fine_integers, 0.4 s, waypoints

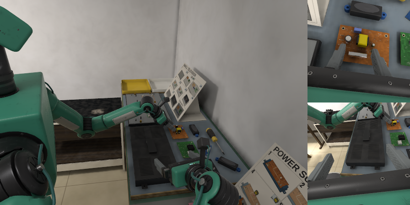R 484 -208 244, 8 94 -34, 100 -9 -1, 110. L 731 207 52, 68 -19 -71, -27 -96 -1, 53. Base. Camera 202 -616 684, 40 80 -45, 90 -43 3
48352,-20768,24376,-15425,-14038,-10716,11000,73097,20691,5217,27867,-3898,11549,5313,0,0,0

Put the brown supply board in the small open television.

48341,-20778,24378,-15426,-14048,-10722,11000,73025,20657,3860,27863,-3901,11555,5313,0,0,0
